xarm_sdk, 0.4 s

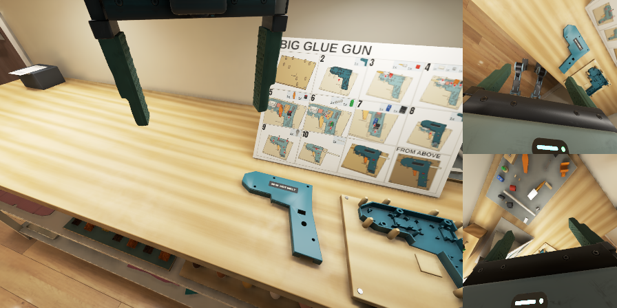R 393 -699 223, 0 0 -100, -93 -36 0, 110. L 431 -32 267, 0 0 -100, 0 -100 0, 110. Base. Head -13 41. Camera 249 -19 356, 73 -17 -66, -22 -97 0
right.set_servo_cartesian([392.7, -698.7, 222.8, 179.9, 0.0, -68.8])
right.set_gripper_position(850)
left.set_servo_cartesian([431.0, -32.2, 266.6, 180.0, 0.0, 0.1])
left.set_gripper_position(850)
base.move(0.0, 0.0, 0.0)
head.move(-13.0, 41.1)

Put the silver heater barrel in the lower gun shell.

right.set_servo_cartesian([393.6, -699.1, 218.7, 179.8, 0.0, -70.5])
right.set_gripper_position(541)
left.set_servo_cartesian([431.8, -27.3, 264.5, 180.0, 0.0, 0.6])
head.move(-12.8, 41.0)
